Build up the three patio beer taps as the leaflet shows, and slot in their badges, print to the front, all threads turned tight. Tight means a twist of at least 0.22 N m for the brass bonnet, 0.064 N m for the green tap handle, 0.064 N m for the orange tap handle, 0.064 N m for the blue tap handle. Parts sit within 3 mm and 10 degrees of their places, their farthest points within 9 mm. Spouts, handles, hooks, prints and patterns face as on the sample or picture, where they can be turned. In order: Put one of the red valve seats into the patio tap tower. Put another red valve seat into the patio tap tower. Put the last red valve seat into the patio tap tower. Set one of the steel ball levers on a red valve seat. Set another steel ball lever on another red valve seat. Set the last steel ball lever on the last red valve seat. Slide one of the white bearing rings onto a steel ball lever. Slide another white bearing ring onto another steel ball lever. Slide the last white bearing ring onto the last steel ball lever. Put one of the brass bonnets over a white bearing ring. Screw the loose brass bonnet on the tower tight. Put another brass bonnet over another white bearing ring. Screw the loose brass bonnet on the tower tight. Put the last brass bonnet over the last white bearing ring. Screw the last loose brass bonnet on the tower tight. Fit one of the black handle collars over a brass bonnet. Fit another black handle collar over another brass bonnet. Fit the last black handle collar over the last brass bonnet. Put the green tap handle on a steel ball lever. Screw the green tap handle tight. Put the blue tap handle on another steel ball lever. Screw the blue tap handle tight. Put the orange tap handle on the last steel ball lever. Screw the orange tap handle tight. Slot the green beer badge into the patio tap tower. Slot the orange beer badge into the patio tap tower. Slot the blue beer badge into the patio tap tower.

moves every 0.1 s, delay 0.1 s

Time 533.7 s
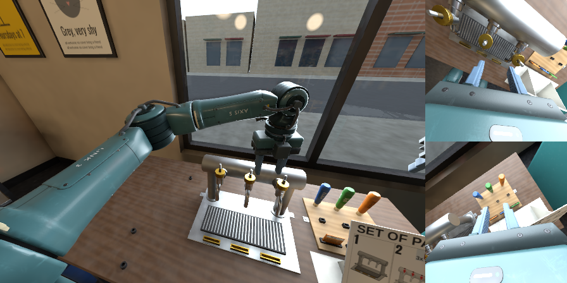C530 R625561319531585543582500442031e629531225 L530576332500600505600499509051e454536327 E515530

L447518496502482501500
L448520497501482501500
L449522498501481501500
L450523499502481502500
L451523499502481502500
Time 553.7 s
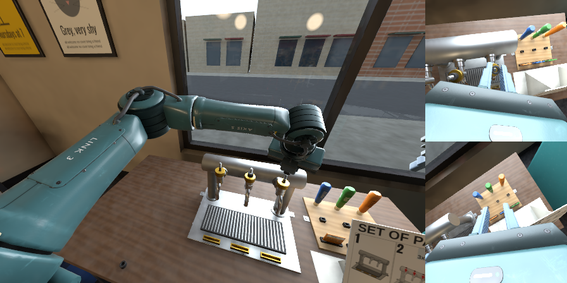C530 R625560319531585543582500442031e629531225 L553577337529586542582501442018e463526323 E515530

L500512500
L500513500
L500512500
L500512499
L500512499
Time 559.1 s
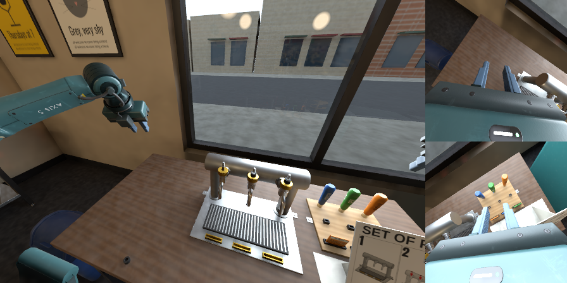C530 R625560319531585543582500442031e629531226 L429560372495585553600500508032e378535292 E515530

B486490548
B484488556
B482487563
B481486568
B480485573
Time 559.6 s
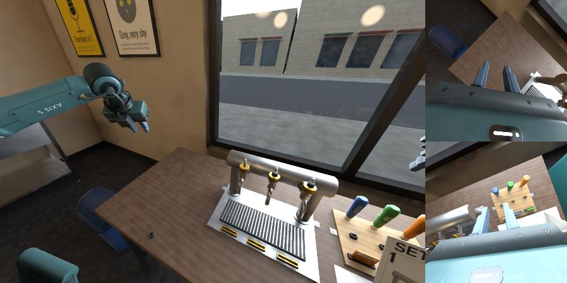C530 R625560319531585543582500442031e629531227 L429560371495585553600500508032e378535290 E515530

B479484577
B477483580
B477482581
B477482582
B478483581
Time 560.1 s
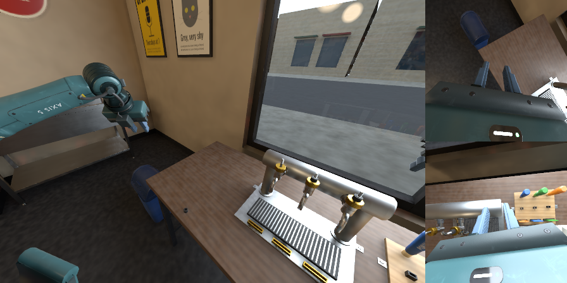C530 R625560319531585543582500442031e630531228 L430560372495584553600500508032e378535289 E515530

B478483579
B479484577
B479485573
B481486568
B482487562
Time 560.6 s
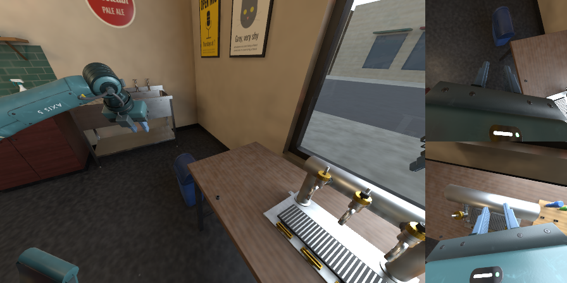C530 R625560319531585543582500442031e629531227 L430560371495584553600500508032e378535290 E515530

B484488556
B486490548
B489492540
B491494532
B494496523
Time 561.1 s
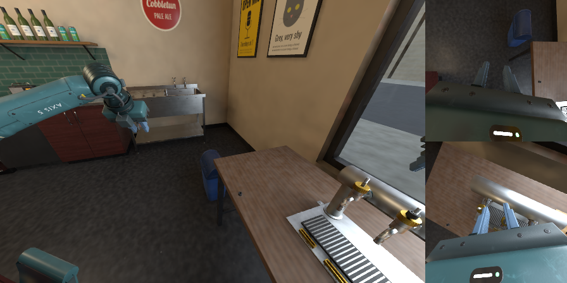C530 R625560319531585543582500442031e629531226 L430560372495584553600500508032e378535292 E515530

B496497513
hold
hold
hold
hold
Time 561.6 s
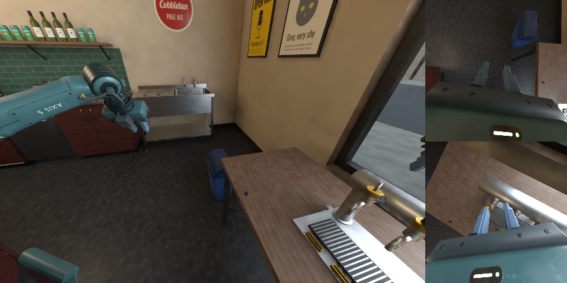C530 R625560319531585543582500442031e629531225 L430560372495584553600500508032e379535294 E515530

hold
hold
E496500
E477500
E446500
E412500
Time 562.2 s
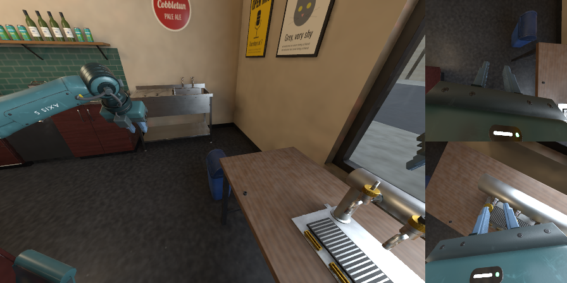C530 R621560325529585544584500446031e629531231 L423560368493585553599500513032e376535288 E513530

E387500
E376500
E383500
E407500
E442500
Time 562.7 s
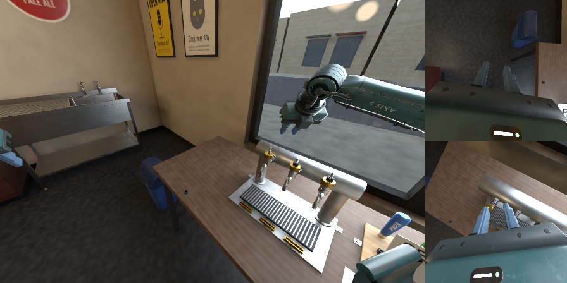C530 R548560378499585553600500502031e606531305 L359560304465585540575500566032e364535212 E479530

hold
hold
hold
hold
hold
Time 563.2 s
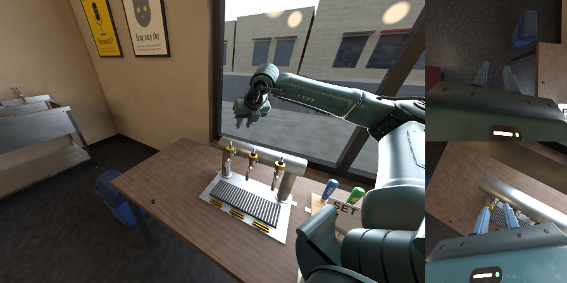C530 R526560384491585552599500517031e594531320 L350560284459585534565500576032e368535193 E471530

hold
R495504499500500500520
R488509497500499500500
R476517495500497500500
R466524493500495500500
R459530491500493500500
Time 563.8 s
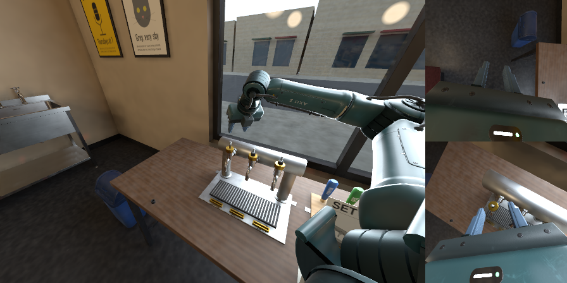C530 R516567382489585552598500521051e590531324 L350560284459585534565500576032e368535193 E471530

R456532491499492500500
R455532491499491500500e472497517
R455532491500491500500
R455532492500491500500
R455533492499491500500
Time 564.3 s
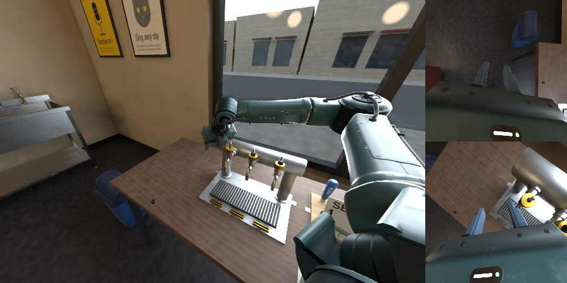C530 R492584377482586549593499536051e574531333 L350560284459585534565500576032e368535193 E471530

R455533492499490500500
R455533492500490500500e463508513
R455532492500490501500e461509511
R455532492500490501500e461512509
R455533492500490500500
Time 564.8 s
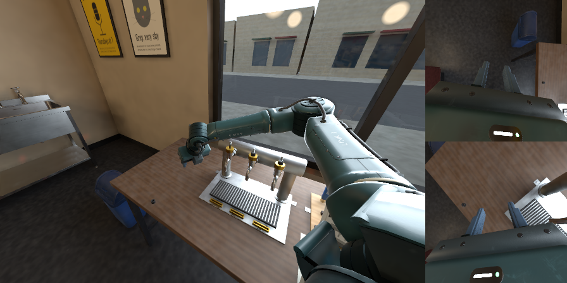C530 R467602373474586543585500552051e554536340 L350560284459585534565500576032e368535193 E471530

R455533493500491500500
R455533493499491500500
R456533493500491500500
R456534493500491500500
R457534493500491500500e459521492
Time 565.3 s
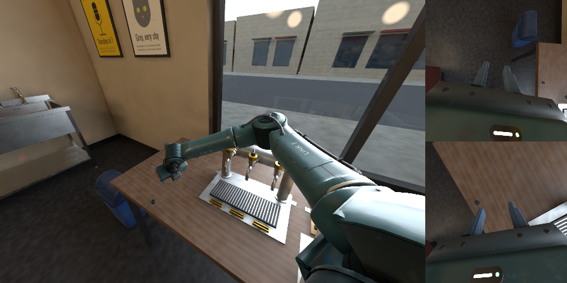C530 R443621369467587538575500566051e531548340 L350560284459585534565500576032e368535193 E471530

R457535493500492500500
R459536494500492500500
R466536495500494500500
R475532497500496501500
R486525498
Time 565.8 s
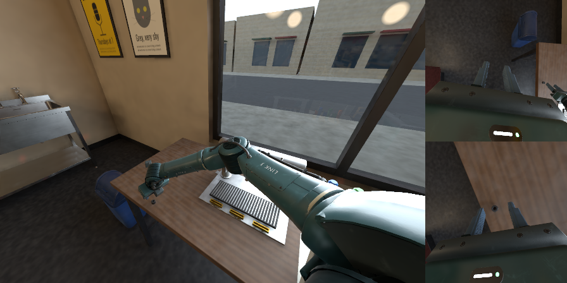C530 R423641365463587532566500575051e510563332 L350561284459585534565500576032e368535193 E471530

R496517500
R500508501
hold
R500500501
hold
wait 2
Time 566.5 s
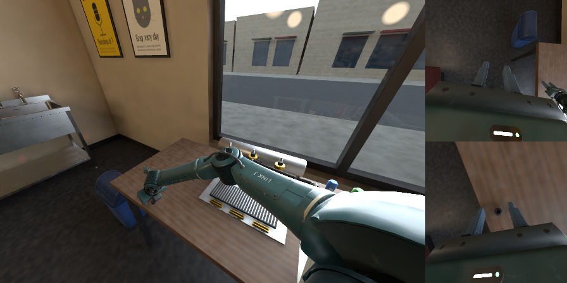C530 R422646365463587533566500575051e508566330 L350560284459585534565500576032e368535193 E471530

R502501500500500500484
R503502500
R502507500
R500511500
R500511499
R500507500
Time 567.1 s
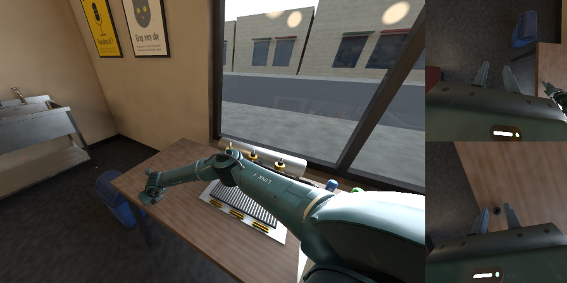C530 R422649365463587532566500575035e508569329 L350560284459585534565500576032e368535193 E471530

R500506501
R500507500
R500505500
hold
hold
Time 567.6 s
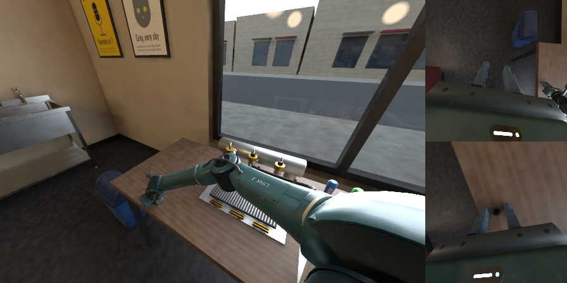C530 R423652365463587533566500575035e507570328 L350560284459585534565500576032e368535193 E471530

R500500500500500500474
hold
hold
hold
hold
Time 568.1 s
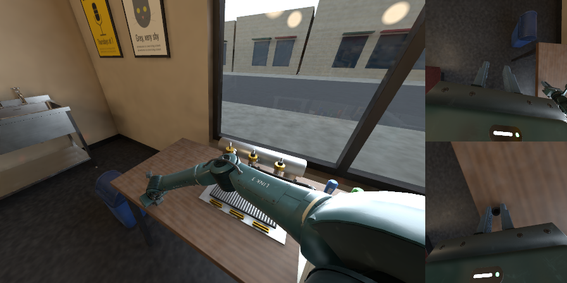C530 R423652365463587533566500575018e507570328 L350560284459585534565500576032e368535193 E471530

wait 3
R500493500
R501485500
R508473502500504500500
R518464504500510500500
R528458506500513500500
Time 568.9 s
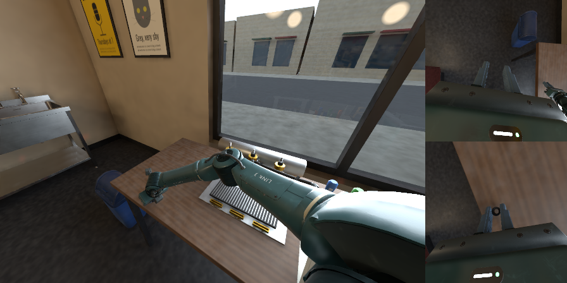C530 R425644366464587534569500572018e513562333 L350560284459585534565500576032e368535193 E471530

R535458507500515499500e530464517
R538459508500517499500
R540461509500518499500
R541461511499518500500
R541461512499518500500
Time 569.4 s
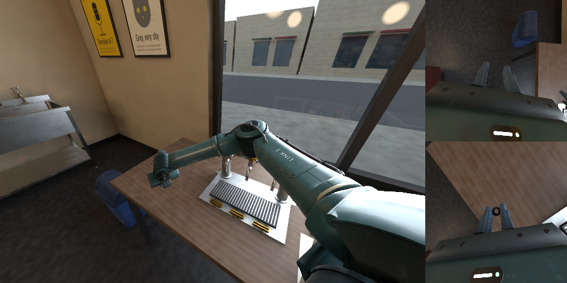C530 R444621370476586544587500549018e530546340 L350560284459585534565500576032e368535193 E471530

R541462511500519499500
R542462511500519499500
R542462512500520499500e526478499
R543463512500520499500e526478497
R544464512499519499500e526481496
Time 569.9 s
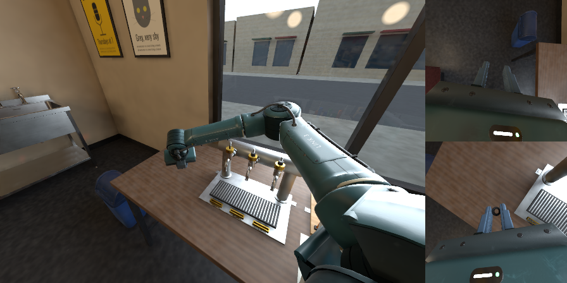C530 R466600376492586550599500516018e545534340 L350560284459585534565500576032e368535193 E471530

R544465512499518500500e527484495
R544466511500518500500e527485494
R545467511500518499500
R546468511500517499500
R547471511500516500500
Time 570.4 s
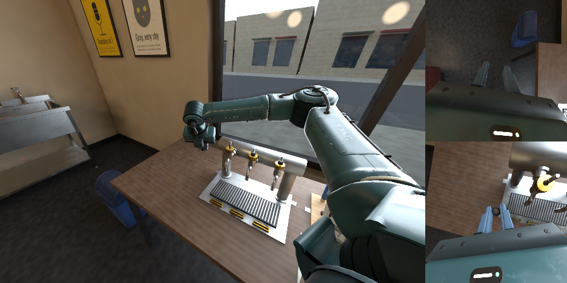C530 R491581382509587549598500482018e560526337 L350560284459584534565500576032e368535193 E471530

R547475510500513500500
R546480509500510499500
R537489507500506499500
R525499505
R513507503
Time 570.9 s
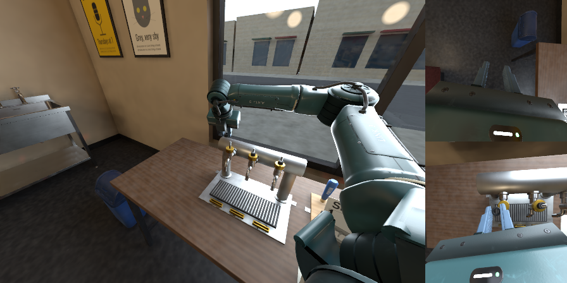C530 R513571387518587546593500464018e573526332 L350560284459585534565500576032e368535193 E471530

R504511501
R500509500
hold
hold
hold
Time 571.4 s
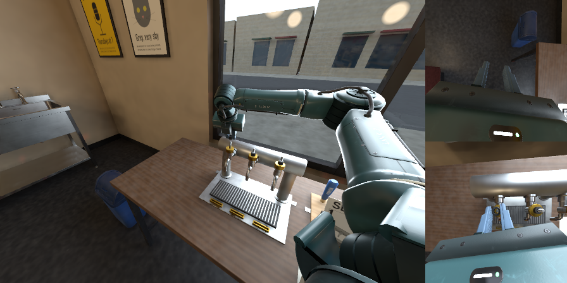C530 R515574387518587546593499464018e574528332 L350560284459585534565500576032e368535193 E471530

hold
R499500500
R499502500
R499504500e499498500
R500507499e501498499
R500509499
R500512500
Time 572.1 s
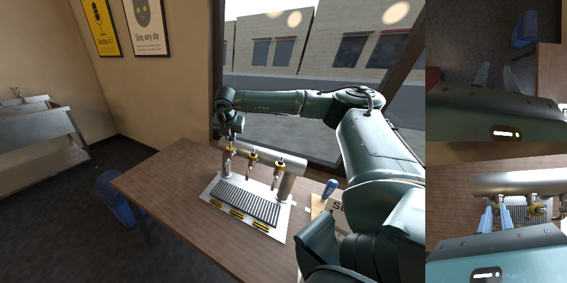C530 R515577387518587547593500464018e574527332 L350560284459585534565500576032e368535193 E471530

R500513500
R500514500
R500514500
R500512500
R500510499
